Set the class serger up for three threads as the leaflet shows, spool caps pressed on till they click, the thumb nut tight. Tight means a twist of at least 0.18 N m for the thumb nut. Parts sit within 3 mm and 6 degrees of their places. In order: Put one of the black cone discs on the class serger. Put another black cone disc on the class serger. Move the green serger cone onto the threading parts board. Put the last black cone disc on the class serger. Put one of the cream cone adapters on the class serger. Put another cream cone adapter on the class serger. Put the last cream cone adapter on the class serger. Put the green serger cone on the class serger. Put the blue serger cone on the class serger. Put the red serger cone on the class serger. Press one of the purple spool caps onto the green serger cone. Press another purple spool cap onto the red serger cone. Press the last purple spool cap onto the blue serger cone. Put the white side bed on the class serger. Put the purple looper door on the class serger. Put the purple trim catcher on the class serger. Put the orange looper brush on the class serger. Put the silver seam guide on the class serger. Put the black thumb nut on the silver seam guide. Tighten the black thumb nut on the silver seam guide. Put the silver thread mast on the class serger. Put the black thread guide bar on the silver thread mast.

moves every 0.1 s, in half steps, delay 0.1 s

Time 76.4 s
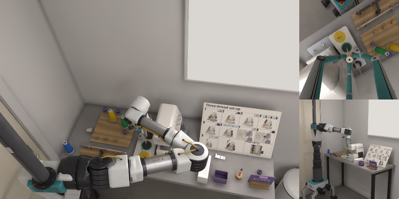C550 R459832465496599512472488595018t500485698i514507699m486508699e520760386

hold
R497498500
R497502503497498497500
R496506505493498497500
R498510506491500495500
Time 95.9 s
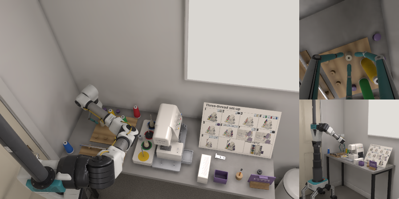C550 R382869514500600500589500546043t500472700i524514699m476514700e439805443

hold
hold
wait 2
Rt500505500i496498500m504497500
hold
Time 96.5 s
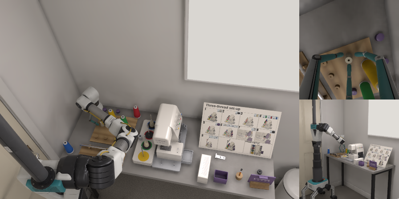C550 R382873514500600500589500546043t500472700i524514699m476514700e439806442

Rt500505500i496498500m504497500
Rt500505500i496498500m504498500
Rt500505500i496498500m504498500
Rt500505500i496498500m504498500
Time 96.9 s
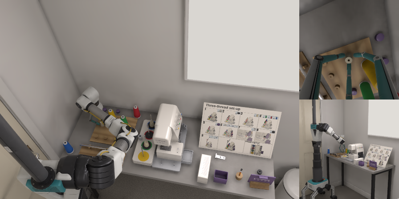C550 R382873514500600500589500546031t500479700i519511699m481511700e439806442

Rt500505500i496498500m504497500
Rt500505500i496498500m505497500
Rt500500499i496497500m500500499
Rt500505498i495497498m506497498
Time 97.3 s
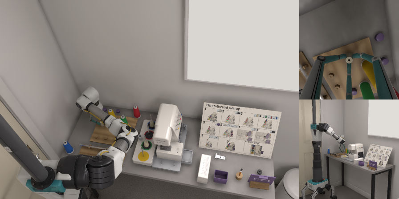C550 R382873514500600500589500546022t500483700i515509700m484509700e439806442

Rt500510496i489494495m512492495
Rt500511497i489493495m514492495
hold
hold
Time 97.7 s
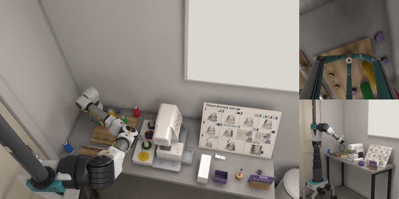C550 R382873514500600500589500546020t500484699i514509699m485509699e439806442

R501482496500502500500
R503466493m512491496
R521446481500506500500
R538432469500510500500
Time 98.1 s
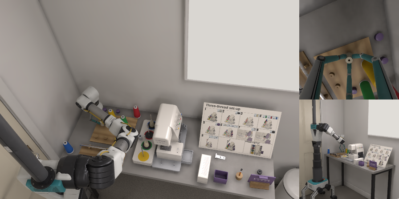C550 R382871514500600500589500545020t500484699i514509699m486509699e439806442

R560416451501516498500e584484491
R575402440501522498500e621452497
R591398435498526499500t500512496i487491495m514490494e648418502
R604402435498530499500t500514495i485490494m516489493e657392496
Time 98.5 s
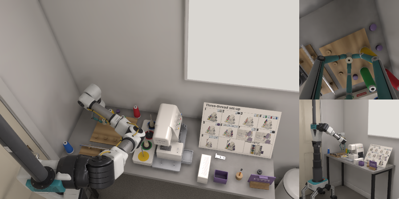C550 R391858508500600502593499538020t500484699i514509699m485509700e451804440

R619414439496532499500m517488493e650398480
R629426445496534499500e637414462
R638438450496534499500i485489494e629422445
R642446455498534499500e621432433
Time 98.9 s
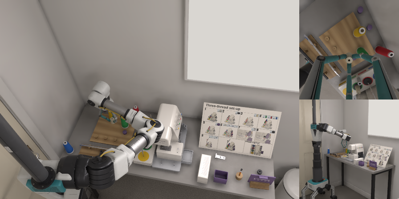C550 R410844498501600501598499521019t500485699i514509699m486509699e476789438

R645452458498530499500
R646458459498528499500t500509497i490492496m511491495
R647460462498524499500
R644464462498520499500
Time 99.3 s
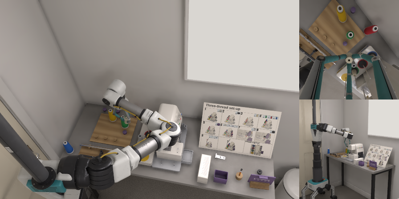C550 R434836491502600501600498504019t500484699i514508699m486509699e496779426

R630470467t500511497i490493496m511492496
R612478470
R577492478
R547502487
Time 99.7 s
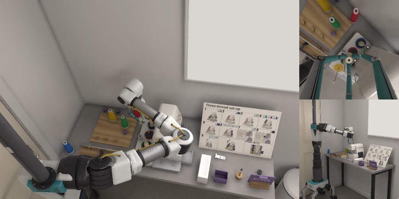C550 R457831486502600500600498495020t500484699i514508699m486508699e508773412

R521506494
hold
R500500497
hold
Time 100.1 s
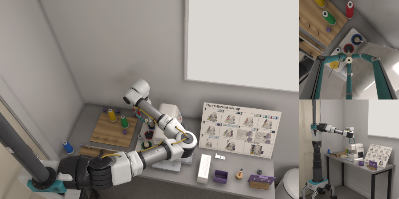C550 R463832484502600500600498495020t500484699i514508699m485508699e510772407

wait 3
R497502497499500502500
R498506499497500500500t500510497i490492496m511491495
R500510497496500502500
R500510497
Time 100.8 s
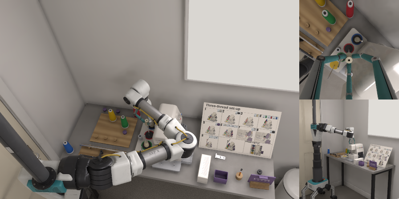C550 R463832484502600499600498495020t500484699i514508699m485508699e510772408

R500512497
R497510497
hold
hold
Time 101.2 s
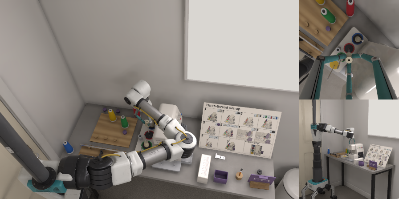C550 R463835484501600498600499495020t500484699i514508699m486508699e510773408

hold
R498498499
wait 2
R497522497m510490496e502500494
R497548497
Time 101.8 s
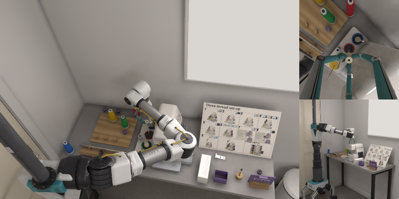C550 R463835484501600498600499495020t500484699i514508699m486508699e510773408

R497584497
R497604497
R497608497
R497596497
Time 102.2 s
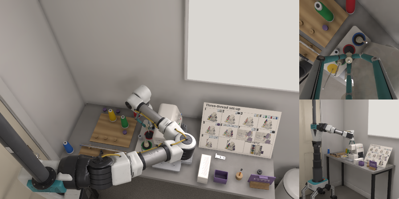C550 R463847484501600498600499495020t500484699i514508699m485508699e509776407

R498574496t500511497i490491496m512490495
R497552497
R498528499i491492496m511491495
hold
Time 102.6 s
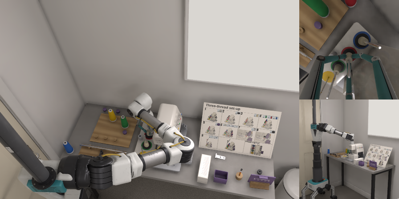C550 R463861484501600498600499495020t500484699i514508699m485508699e508781406

hold
hold
hold
R497496497t500505498i495496498m506496498
R497494497t500501500i500500501m500500501
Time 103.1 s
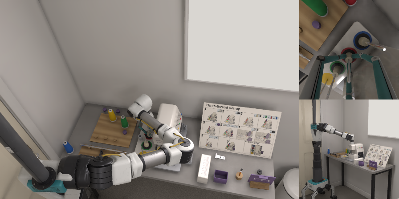C550 R463863484501600498600499495020t500484699i514508699m485508699e507782406

Rt500499500i501500500m499500500
Rt500498500i501501500m499500500
Rt500498500i502501499m498500499
Rt500497500m498501500
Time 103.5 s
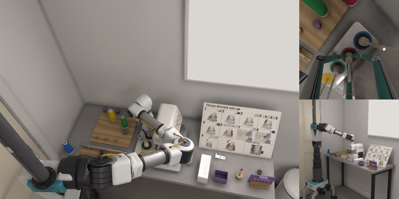C550 R463862484501600498600499495024t500482699i515509699m484509700e507782406

Rt500494500i505503500m495503500
hold
R498498499i504502501
R498490499t500497500i504502500m497502500
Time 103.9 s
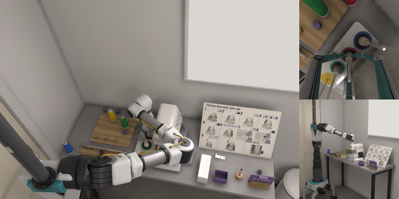C550 R463862484501600498600499495034t500476699i520512699m479511699e507782406

R498470499t500492500i508504500m493505500
R498444499t500492500i507504500
R498420499
R497410497e512464504
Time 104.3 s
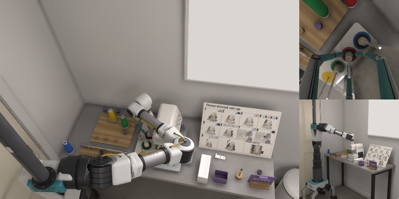C550 R463859484501600498600499495050t500468699i527516699m473516700e508780406

R494418498
R483434502
R460448508
R431454521
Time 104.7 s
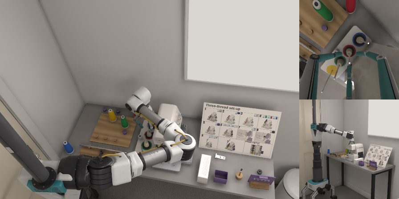C550 R462846484501600498600499495053t500467699i528516699m472517700e509775407

R400458537
R383466555500496500500
R380486575502490501500
R384506586503484500500
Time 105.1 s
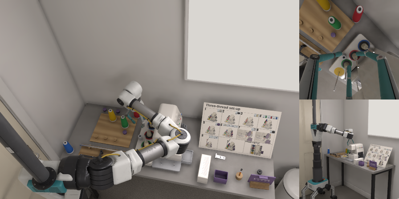C550 R449839489501600498600499495053t500467699i528516699m472517700e502778418

R389522590504478501500e408520588
R395530582504478501500e413514576
R409528565504482501500
R428528544504488501500
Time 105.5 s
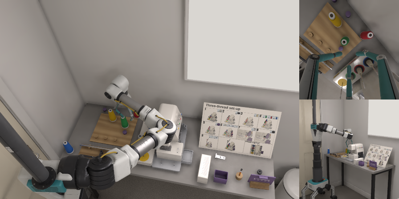C550 R430842504500600499600500506053t500467699i528516699m472517700e487781434

R455528523
R477526510
hold
hold
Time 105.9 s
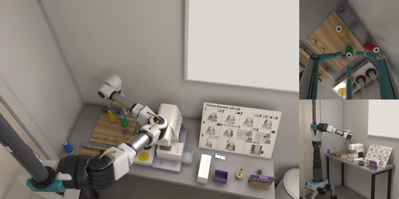C550 R421847510500600500599500511053t500467699i528516699m472517700e479783439

hold
R500498497500498500500
hold
hold
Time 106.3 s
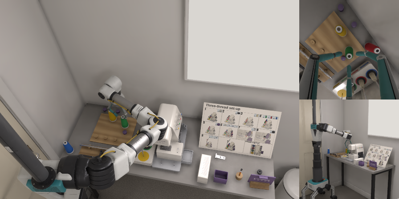C550 R421848510500600501599500511053t500467699i528516699m472517700e479784439

R498514499
R498532499
R498548499
R498554499
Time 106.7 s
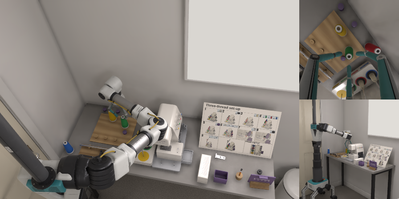C550 R421850510500600500599500512053t500467699i528516699m472517700e478785438

R498550499
R497544497
R500530497
R497514497
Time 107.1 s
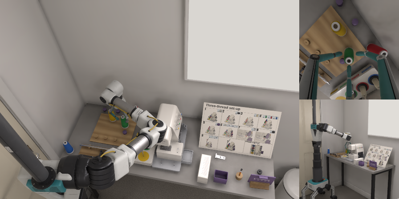C550 R421859510500600500599500512053t500467699i528516699m472517700e477788437

hold
hold
hold
Rt500505500i496498500m504497500
hold
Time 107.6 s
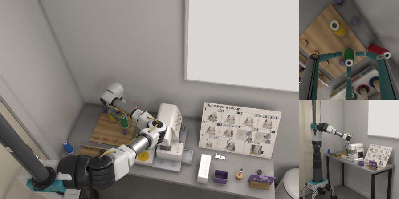C550 R421861510500600500599500512053t500467699i528516699m472517700e477789437

Rt500505500i496498500m504497500
Rt500504500i496498500m505498500
Rt500504500i496498500m505498500
Rt500504500i496498500m505498500
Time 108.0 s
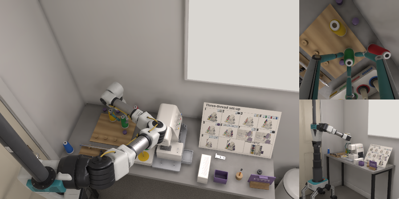C550 R421861510500600501599500512041t500473699i524514699m477513700e477789437

Rt500504500i496498500m504497500
Rt500504500i496498500m504497500
Rt500504500i500499500m500499500
Rt500503499i495497498m506497498
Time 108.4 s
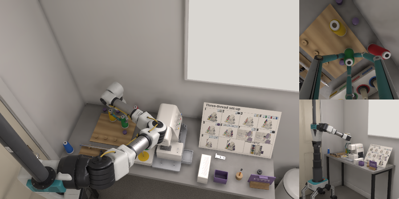C550 R421861510500600500599500512032t500478700i520512700m481511700e477789437

Rt500509497i487492496m515492495
Rt500515494i479488492m522488491
Rt500513496i482490494m519489493
Rt500509497i485492495m515491495
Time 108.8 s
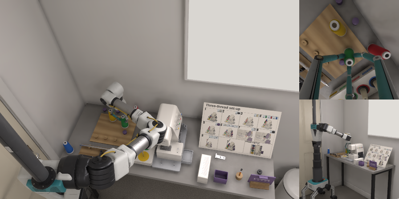C550 R421861510500600500599500512029t500480698i519511699m482511699e477789437

Rt500509498
Ri485493495
Rm515492495
hold
R500494497
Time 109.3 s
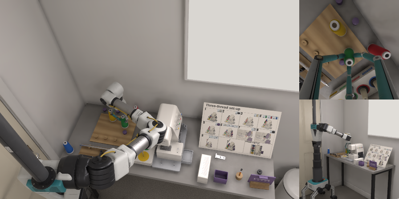C550 R421861510500600501599500512029t500479699i519511699m482510699e477789437

R501478496
R508458491
R523436475e539470487
R542420454
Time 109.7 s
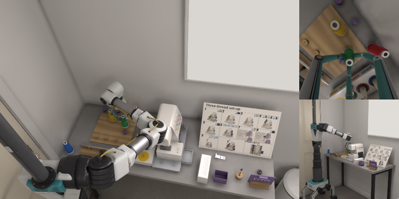C550 R422858510500600501599500512029t500479699i519511699m482510699e478789437

R561406434
R567396420
R564388415500500497500t500511497i482492494m517491494
R559382414t500513496i480491493m519490493
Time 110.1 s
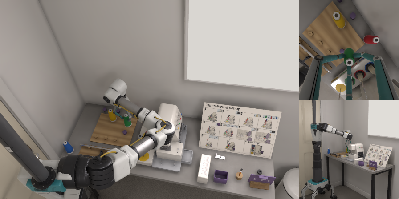C550 R430844501500600501599500512029t500479699i519511699m482510699e489782430

R562390408t500514496i478490492m522488492
R568400400
R577422392e582440405
R584438390m522489492
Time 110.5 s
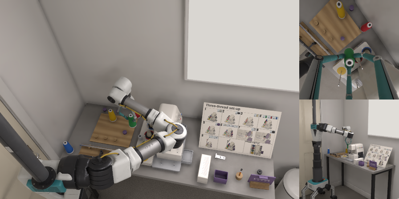C550 R441827487501600502599499512029t500480698i518511699m482510699e502774420

R579458399
R569474415
R549492439
R529504464t500508498i485493495m516492495
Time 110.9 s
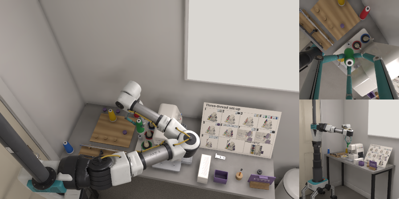C550 R455819470501600502599499512029t500480698i519511699m482511699e514765402

R512508482
hold
R498500496498500499500
hold
